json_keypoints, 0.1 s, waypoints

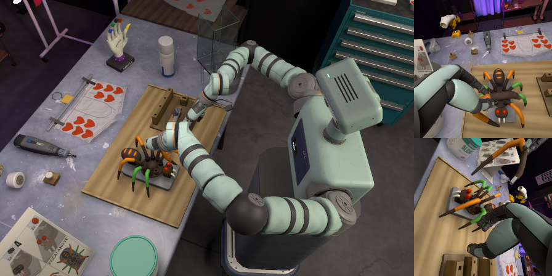R 428 -181 1171, 10 -15 -98, 78 62 -2, 36, tips 13 15 104, 20 64 106, 6 63 105. L 525 -12 1280, -17 -48 -86, -95 -15 27, 2, tips 13 -29 105, 13 -50 106, 5 -37 54. Base. Camera 401 546 2173, -2 -55 -83, -100 -3 5
{"right": {"points": [416.7, -162.1, 1289.1, 406.5, -197.8, 1171.7, 450.0, -163.2, 1170.5], "thumb": [12.9, 15.2, 104.3], "index": [20.0, 63.7, 105.5], "middle": [5.6, 63.1, 105.3]}, "left": {"points": [545.1, 46.3, 1383.3, 514.0, -13.4, 1283.4, 535.2, -10.0, 1277.2], "thumb": [12.7, -28.8, 104.8], "index": [13.0, -50.3, 105.7], "middle": [5.5, -37.2, 54.4]}, "base": [0.0, 0.0, 0.000]}

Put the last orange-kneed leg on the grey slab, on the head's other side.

{"right": {"points": [417.2, -163.7, 1289.1, 407.1, -199.2, 1171.6, 450.6, -164.6, 1170.6], "thumb": [12.6, 14.8, 104.4], "middle": [5.5, 63.6, 105.2]}, "left": {"points": [544.7, 13.9, 1366.9, 529.5, -17.4, 1251.6, 547.2, -8.6, 1248.6], "thumb": [13.6, -37.1, 102.5], "index": [14.0, -42.4, 102.6], "middle": [5.4, -37.2, 54.2]}, "base": [-0.1, -0.1, 0.000]}
